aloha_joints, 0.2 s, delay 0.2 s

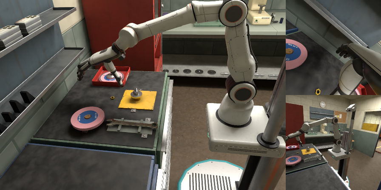R joints 0 10 100 -3 28 -13, 731 26 110, 16 0 -99, 99 5 16, 136, tips 22 -36 163, 30 169 163, 6 169 165, -17 169 159, -40 165 132. Torso joints 578. Base. Camera 339 896 667, 16 -80 -57, -98 -16 -5
[0.002, 0.170, 1.740, -0.061, 0.491, -0.224, 1.00, 0.022, -0.036, 0.163, 0.030, 0.169, 0.163, 0.006, 0.169, 0.165, -0.017, 0.169, 0.159, -0.040, 0.165, 0.132, 0.578, 0.000, 0.000, 0.000]

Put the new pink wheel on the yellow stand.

[-0.120, 0.252, 1.621, 0.100, 0.648, -0.580, 1.00, 0.021, -0.036, 0.163, 0.030, 0.169, 0.163, 0.006, 0.169, 0.164, -0.017, 0.169, 0.159, -0.040, 0.166, 0.132, 0.578, 0.000, 0.000, 0.000]
